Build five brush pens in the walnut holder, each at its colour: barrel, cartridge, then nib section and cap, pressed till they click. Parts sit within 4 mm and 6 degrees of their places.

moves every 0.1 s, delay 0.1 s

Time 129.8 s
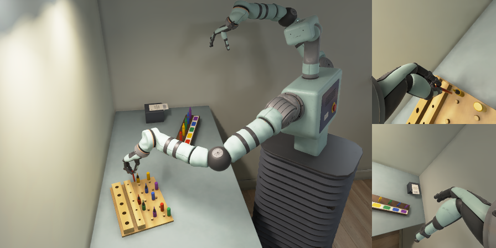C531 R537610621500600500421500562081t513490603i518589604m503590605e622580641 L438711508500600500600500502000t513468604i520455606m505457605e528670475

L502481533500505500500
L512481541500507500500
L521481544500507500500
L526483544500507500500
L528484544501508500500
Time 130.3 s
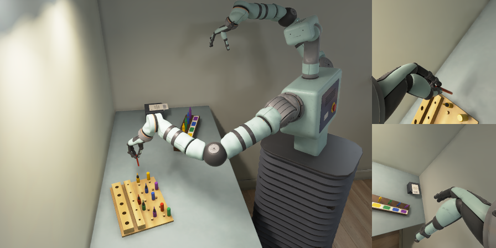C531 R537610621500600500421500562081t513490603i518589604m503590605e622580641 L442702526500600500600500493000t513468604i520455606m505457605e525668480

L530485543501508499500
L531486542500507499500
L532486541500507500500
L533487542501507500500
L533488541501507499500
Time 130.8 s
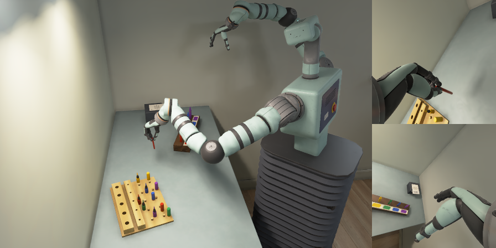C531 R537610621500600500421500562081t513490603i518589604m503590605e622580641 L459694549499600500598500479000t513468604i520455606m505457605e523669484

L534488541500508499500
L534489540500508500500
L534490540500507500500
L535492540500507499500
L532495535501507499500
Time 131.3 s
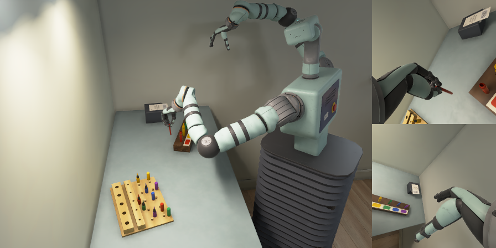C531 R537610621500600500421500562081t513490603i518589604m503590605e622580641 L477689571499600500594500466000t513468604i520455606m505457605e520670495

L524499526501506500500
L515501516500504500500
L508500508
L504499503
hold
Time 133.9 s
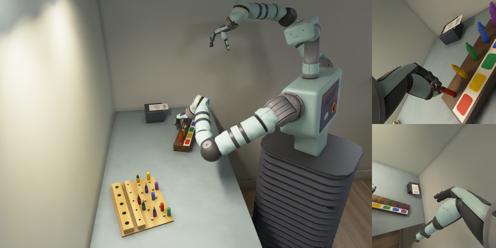C531 R537610621500600500421500562081t513490603i518589604m503590605e622580641 L489706584490600499590508458000t513468604i520455606m505457605e523680501

L502498500
hold
hold
Lt500501500i500498500m500497500
L501497500t500507500i501491500m500490500
Lt500511500i500489500m500486500
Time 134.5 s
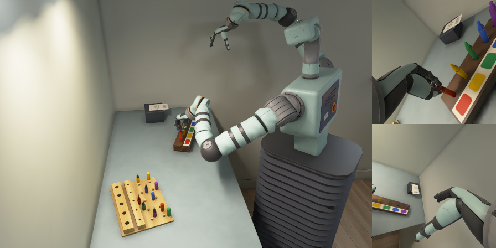C531 R537610621500600500421500562081t513490603i518589604m503590605e622580641 L489706584490600499590509458000t513468604i520455606m505457605e523680501

L501497500i500489499m500488500
L502496500i499493500
L502495500
L501491500i500499500
L501487498
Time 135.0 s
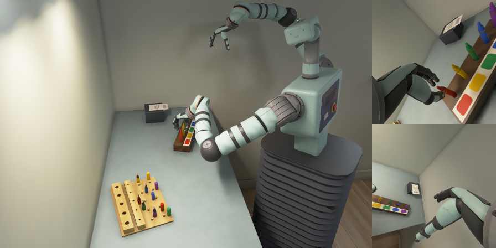C531 R537610621500600500421500562081t513490603i518589604m503590605e622580641 L489705584490600499590508458024t513479604i520442605m505442605e523680501

L499487485500498500500
L496490469500495499500
L494494456500494499500
L493497448500493499500
L492499446500493499500
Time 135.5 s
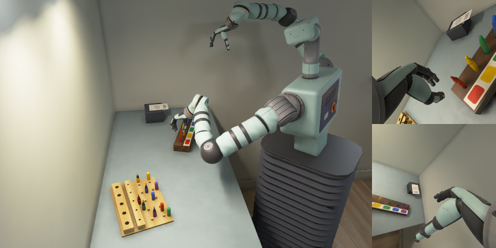C531 R537610621500600500421500562081t513490603i518589604m503590605e622580641 L487701572491600499593508463025t513479604i520442605m505442605e524676491

L492501446500493499500
L492502446500493499500
L492502447500493499500
L493502447500493499500
L493503446500493499500e524484469
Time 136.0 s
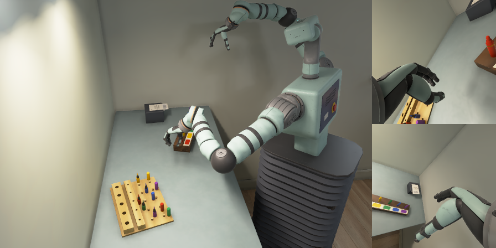C531 R537610621500600500421500562081t513490603i518589604m503590605e622580641 L481702542494600499597506475025t513479604i520442605m505442605e533666466

L492503446500493499500
L492504446500492499500
L493504447500492499500
L493505446500493499500
L493505446499493499500
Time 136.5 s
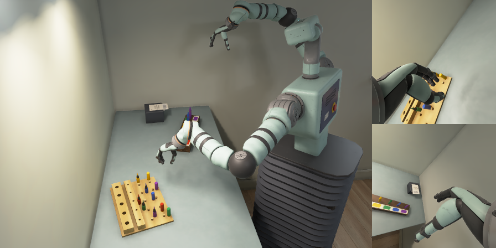C531 R537610621500600500421500562081t513490603i518589604m503590605e622580641 L475705512496600500599504489025t513479604i520442605m505442605e546658450

L493506446499493499500
L492506447500493499500
L492507447500492499500
L493508447499492499500
L493509449500493499500
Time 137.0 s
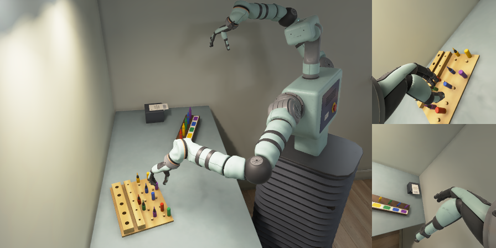C531 R537610621500600500421500562081t513490603i518589604m503590605e622580641 L469709482499600500600501502025t513479604i520442605m505442605e557658444

L495510460500495499500
L497511473499496500500
L499510487
L501508498
L501505501
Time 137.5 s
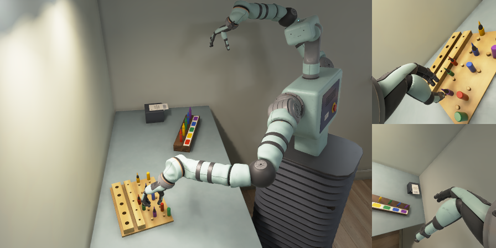C531 R537610621500600500421500562081t513490603i518589604m503590605e622580641 L466715463500600500599500511025t513479604i520442605m505442605e560661443

L502502501
L502501500
hold
hold
hold
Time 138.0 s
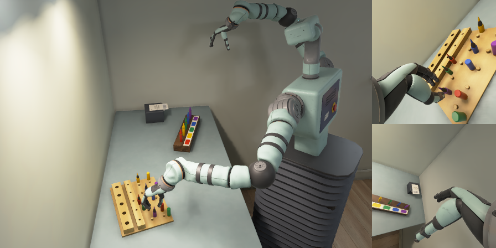C531 R537610621500600500421500562081t513490603i518589604m503590605e622580641 L466717463500600500599500511025t513479604i520442605m505442605e560662444

L501506501t500496500i500504500m500505500
L502514501
L501512501t500496500i500505500m500505500
L501507500t500497500i500505500m500505500
L502502500t500497500i500505500m500505500
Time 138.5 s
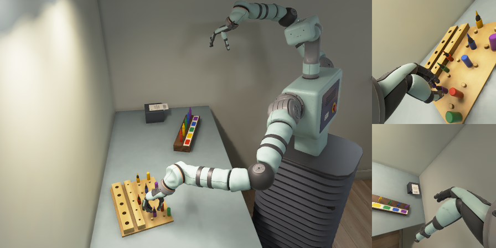C531 R537610621500600500421500562081t513490603i518589604m503590605e622580641 L466723464500600500599500511016t513475604i520447605m505447605e559665445

Lt500497500i500505500m500505500
Lt500497500i500505500m500505500
Lt500497500i500505500m500505500
Lt500496500i500505500m500505500
Lt499500500m500501499
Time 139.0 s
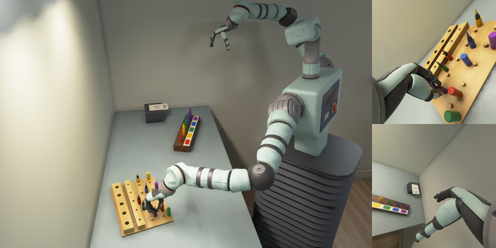C531 R537610621500600500421500562081t513490603i518589604m503590605e622580641 L466723464500600500599500511006t513472605i520454606m505454606e560666445

Lt500495498i499501499m500502498
L501497500t500494498i499501499m500503498
L501487500e498499500
L502477502i499503499e500492497
L503472511500502500500
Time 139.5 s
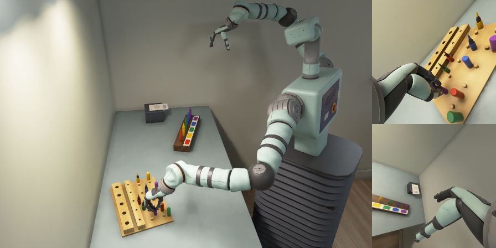C531 R537610621500600500421500562081t513490603i518589604m503590605e622580641 L466720464500600500599500511005t513471604i520454605m505455605e560666445

L505471522500504500500
L507474534500505500500
L508478544500505500500
L509481549501505500500m500503499
L509483551501506500500t501494499
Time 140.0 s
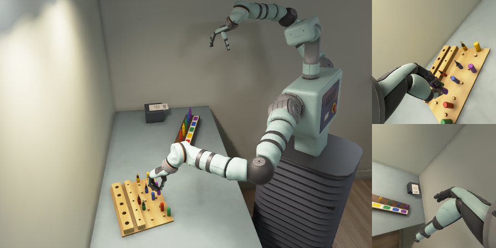C531 R537610621500600500421500562081t513490603i518589604m503590605e622581641 L469707481500600500600500503005t513471604i520454605m505455605e558658443

L509485551500506499500
L510487551500506499500
L510488551501506500500m499504498
L509488551501506500500
L509489552501507500500e473495520
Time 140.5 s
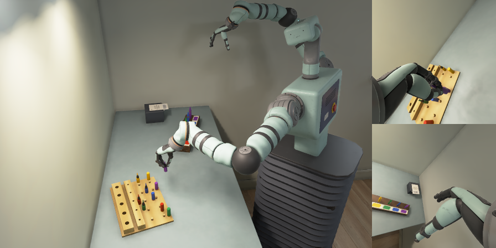C531 R537610621500600500421500562081t513490603i518589604m503590605e622581641 L474701506500600500600500493004t513471605i520454605m505455606e547652449

L510490552500507500500e474502521
L510490552501506500500e473508525
L509491552501506500500e473516529
L509491552501506500500e474522533
L510492553501506500500
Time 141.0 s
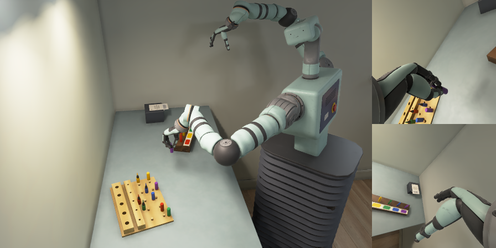C531 R537610621500600500421500562081t513490603i518589604m503590605e622581641 L480696537500600499598500481004t513471605i520454605m505455605e533653461

L510492553501506500500t500494498m500503499
L510492552500506500500
L510493552500506500500
L510493552501507500500
L510494552501507500500
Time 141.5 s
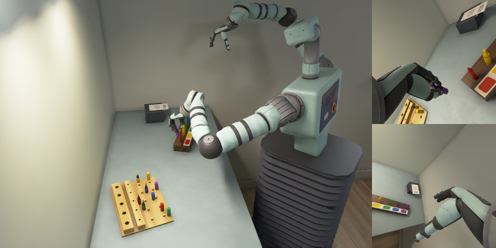C531 R537610621500600500421500562081t513490603i518589604m503590605e622580641 L485693566500600499595500470004t513471604i520454605m505455606e521663484

L510494552501506500500
L510494552501506500500
L510495552501506500500
L510496552500506501500
L510496552500506501500
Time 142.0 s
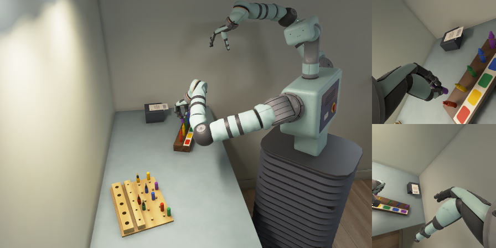C531 R537610621500600500421500562081t513490603i518589604m503590605e622580641 L491691595501600499591499459004t513471604i520454605m505455606e516667510

L510497552501506500500
L510498551501506500500
L510499551501506501500
L509499551501506501500
L509501551501506500500
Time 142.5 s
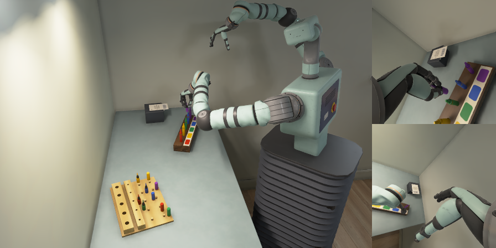C531 R537610621500600500421500562081t513490603i518589604m503590605e622580641 L497691624500600499586500449004t513471604i520454605m505455606e519666537

L509504549501505500500
L507507538501504500500
L505509525502504501500
L502507512
L500502503501500500500
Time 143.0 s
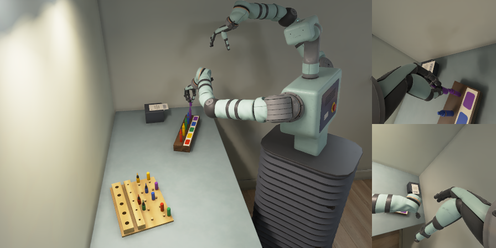C531 R538610622500600500421500562081t513490603i518589604m503590605e622580641 L501695645500600499581500441004t513471604i520454605m505455606e528662557

L500500500t499496499i500502499m500502499
L501500500
L501499500
Lt500495499
hold
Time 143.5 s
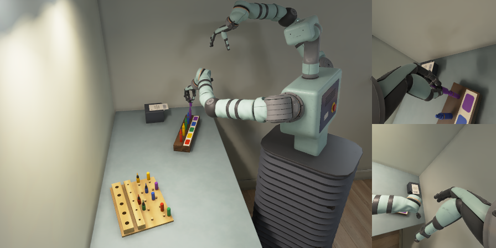C531 R538610621500600500421500562081t513490603i518589604m503590605e622580641 L501695646500600500581500442004t513471604i520454605m505455606e529662558

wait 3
L501499498
L501499497
hold
Lm500503499
Lt500494498
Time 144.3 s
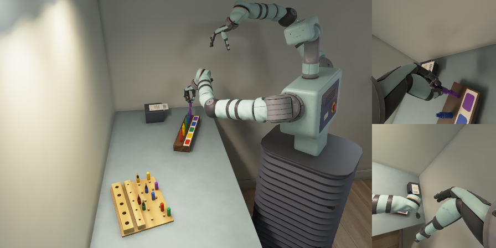C531 R538610621500600500421500562081t513490603i518589604m503590605e622580641 L500695645500600500581500442004t513471605i520454605m505455606e529662558

L501499500
L499501500
L498504499
L500507499i499503499
L501508499m500504498
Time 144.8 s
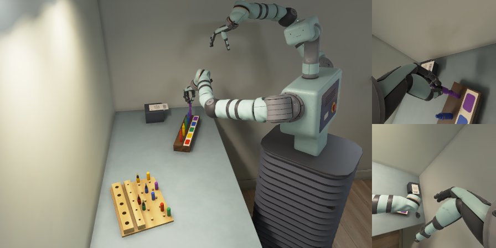C531 R538610621500600500421500562081t513490603i518589604m503590605e622580641 L500697645500600500581500442004t513471604i520454605m505455606e529662558

L501506499
L501504499
L502504499
L503504500
hold
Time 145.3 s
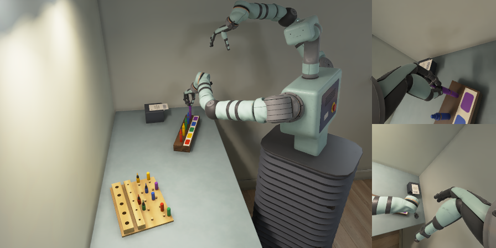C531 R538610621500600500421500562081t513490603i518589604m503590605e622580641 L500701645500600500581500442004t513471604i520454605m505455606e530664558

hold
hold
L502501499t501491497i499504499m500505498
L502503499t502490497
L501504499
L501506500t501490497
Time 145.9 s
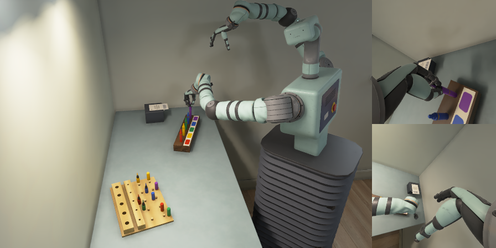C531 R538610621500600500421500562081t513490603i518589604m503590605e622580641 L500702645500600500581500442003t513471604i520455605m506455605e530665558

L501507500
L501508500
hold
Lt500490497i499505498
hold
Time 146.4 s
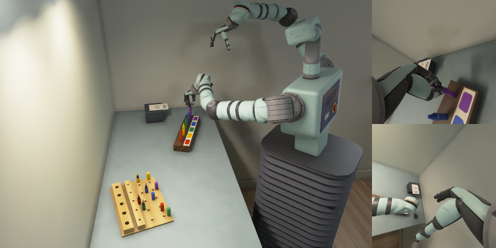C531 R538610621500600500421500562081t513490603i518589604m503590605e622581641 L500702646499600500581501442003t514471604i520455605m506456604e531665558

hold
L502510499t500488496m499505498
L502512499i498505498
L502512499
hold
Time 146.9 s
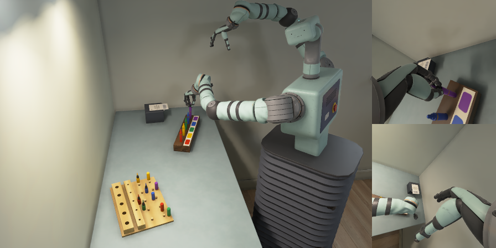C531 R538610621500600500421500562081t513490603i518589604m503590605e622581641 L500703646499600500581501441003t514472605i520456605m505457603e531665558

hold
hold
L501508499t500493498i500502499m500502500
L501504499t500499500i501500500m500501500
L501502500t500501500i500499500m500499500
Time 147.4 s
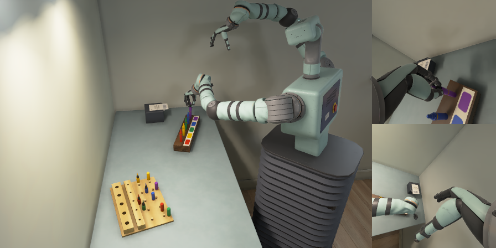C531 R538610621500600500421500562081t513490603i518589604m503590605e622581641 L501703646500600500581500441004t514472605i520456605m505457603e531665558

L501500500t500502500i500498500m500498500
L501499499t500502500i500497500m500497501
L502497498t500503500i500497500m500496501
L502491498t500508500i500487501m500487502
L501484499t499506500m500485502
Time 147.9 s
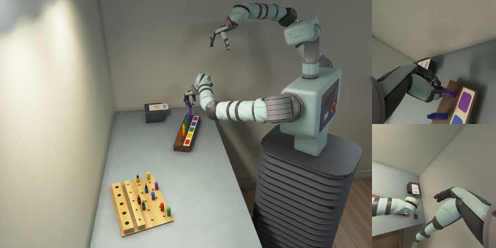C531 R538610621500600500421500562081t513490603i518589604m503590605e622580641 L501702646500600500581500442011t514476605i520453605m505454603e530665558

L501479499t499502500m500490502
L501478497i500497500
L497482484500499500500
L492490469500497500500
L489497457500495500500e483508464
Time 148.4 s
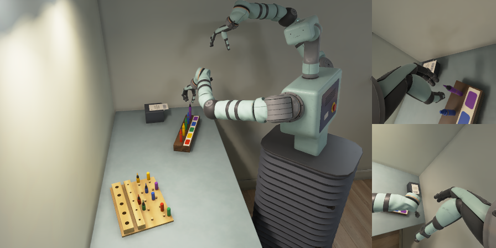C531 R538610622500600500421500562081t513490603i518589604m503590605e622580641 L499693641500600500582500443026t513480605i520442605m505441605e528662556

L487500449500494500500
L486502446500494500500
L486503446499495499500
L486504447499495499500
L486505448499494500500
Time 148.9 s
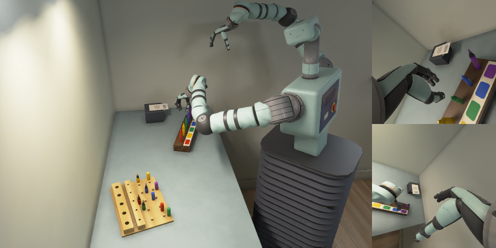C531 R537610621500600500421500562081t513490603i518589604m503590605e622580641 L491694614500600501587500451026t513479605i520442605m505441605e519668532

L486505447499494500500
L486505447500494500500
L486505448500494499500
L486505448499494499500
L487505448499494500500
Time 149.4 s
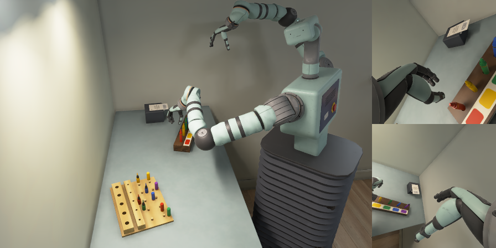C531 R537610621500600500421500562081t513490603i518589604m503590605e622580641 L481697585500600501592500461026t513479605i520442605m505441605e518670506

L487506449499495500500
L487506449499495500500
L487505449500494500500
L486505448500494500500
L486506449499494500500
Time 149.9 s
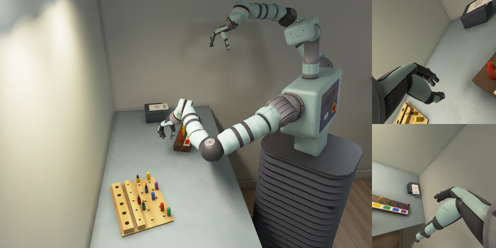C531 R537610621500600500421500562081t513490603i518589604m503590605e622580641 L472701557500600501596500471026t513479605i520442605m505441605e523666483

L487506449499494500500
L487506449500494500500
L487507449500495500500
L487507449499495501500
L487507449499494501500
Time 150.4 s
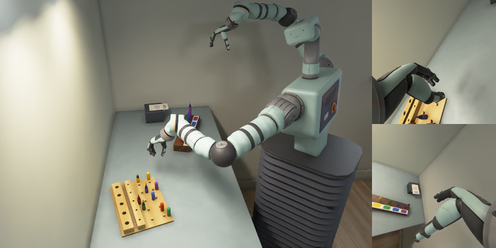C531 R537610621500600500421500562081t513490603i518589604m503590605e622580641 L464706528501600500598500481026t513479605i520442605m505441605e531658465

L487508449500494500500
L487510450500494500500
L488510452499494500500
L491510462499496500500
L494510473499497501500
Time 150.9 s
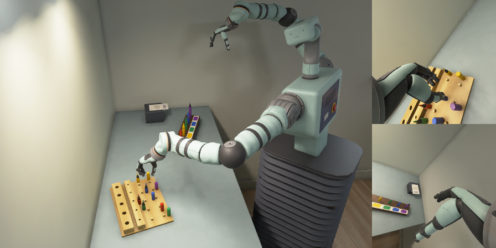C531 R537610621500600500421500562081t513490603i518589604m503590605e622580641 L455712502501600500600499492026t513479605i520442605m505441605e537652457

L497509486
L500508497
L502505501
L502502501
L502501500
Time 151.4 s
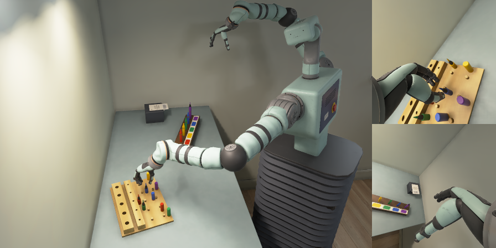C531 R537610621500600500421500562081t513490603i518589604m503590605e622580641 L453717497500600500600500493026t513479605i520442605m505441605e538655456

hold
hold
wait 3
L502498502
hold
hold
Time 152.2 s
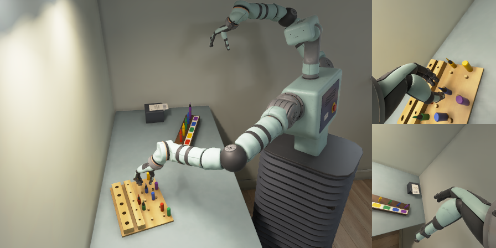C531 R537610621500600500421500562081t513490603i518589604m503590605e622580641 L454718497500600500600500493026t513479605i520442605m505441605e538656457

hold
L502505500t500493500i500505500m501505500
L502513500
L501512500t500494500i500505500m500506500
L501507501t500494500i500506500m500506500
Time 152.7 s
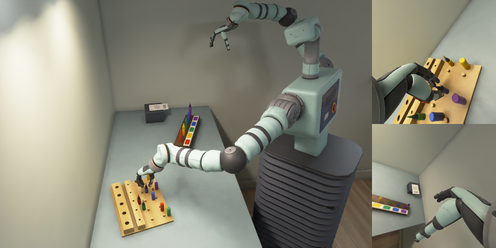C531 R537610621500600500421500562081t513490603i518589604m503590605e622580641 L454722497500600500600500493016t513474605i520446605m506446606e539658457

Lt500495500i500506500m500506500
Lt500495500i500506500m500506500
Lt500496500i500506500
Lt500499499i500506500m500501499
Lt500494498i499502499m500504498
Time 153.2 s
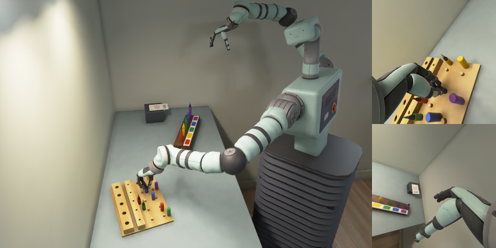C531 R537610621500600500421500562081t513490603i518589604m503590605e622580641 L454723497500600500600500493005t513470606i520454606m506451607e539660458

Lt501491497i499502498m500505498
Lt501493498i499501498m500504498
L502496500
L502487500
L502478502m499505498
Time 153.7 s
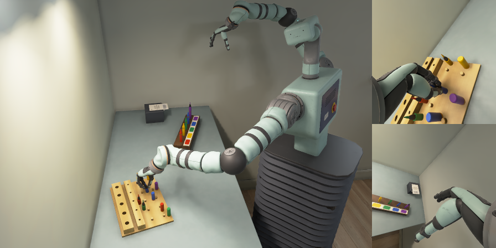C531 R537610621500600500421500562081t513490603i518589604m503590605e622580641 L454722497500600500600500493004t513469605i520454605m506451606e539660457

L505476514500501500500
L510479527500503500500
L513482539500504500500
L515483546500505499500
L516484549501505499500t500494498
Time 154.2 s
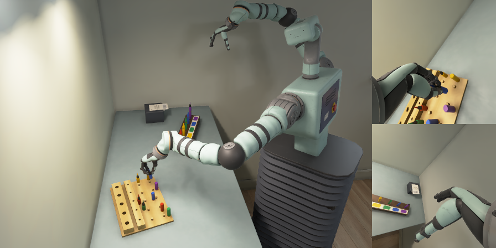C531 R537610621500600500421500562081t513490603i518589604m503590605e622580641 L458712510500600500599500489004t513469605i520454605m505451606e537654458

L516485549501505500500t500493498
L516485549500506500500
L516486550500506500500
L516487550501505500500
L516487550501505500500
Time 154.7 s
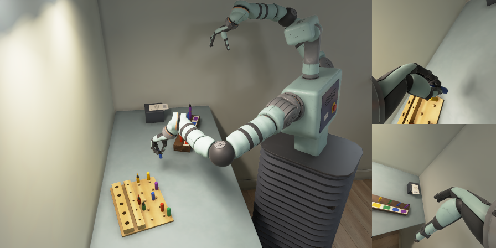C531 R537610621500600500421500562081t513490603i518589604m503590605e622580641 L467705537500600500598500479004t513468605i520454605m505451606e530659467

L516487550500505500500
L516488549500505500500
L517488550501506500500
L517489550501506500500
L516489550500505500500
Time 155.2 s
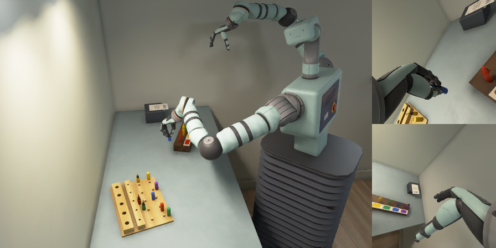C531 R537610621500600500421500562081t513490603i518589604m503590605e622580641 L476699565500600500595500469004t513468605i520454605m505451606e521665484

L516489550500505500500
L517490550501505500500
L517491550501506500500
L517491550500506500500
L517491549500505500500
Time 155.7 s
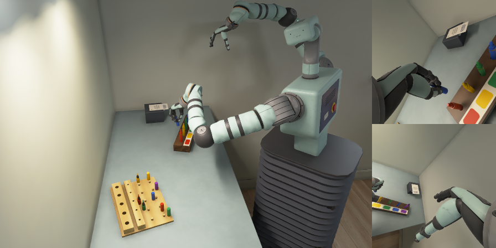C531 R537610621500600500421500562081t513490603i518589604m503590605e622580641 L485695593500600500591500460004t513468605i520454605m505451606e517668508

L516493549501505500500
L516494550501505501500
L517496550500505501500
L516498548500505500500
L513503538501505500500
